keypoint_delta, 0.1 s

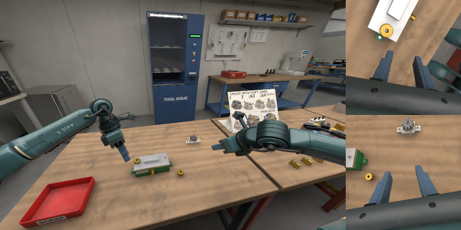R 195 336 366, -28 74 61, 91 0 42, 44. L -189 361 337, 29 94 -15, 47 -28 -84, 38. Base. Camera 506, 0 46 89, 100 0 0

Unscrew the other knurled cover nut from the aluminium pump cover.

R500500500 L528486511467516510470502515 B500500500
